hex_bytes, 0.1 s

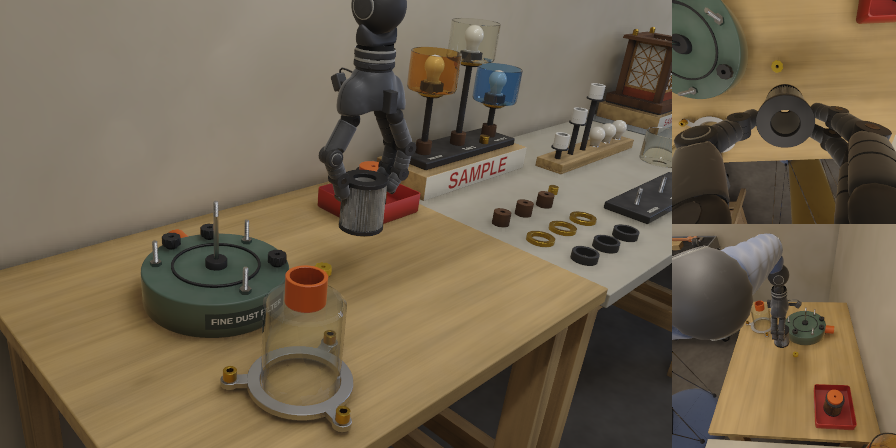R 71 369 940, 1 100 0, 80 -1 60, 63, tips 0 -43 176, 15 43 178, -15 42 178. Camera 1345, 3 43 90, 100 -7 0

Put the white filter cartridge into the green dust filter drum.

867709731800800800AE6800800800800800800800800800
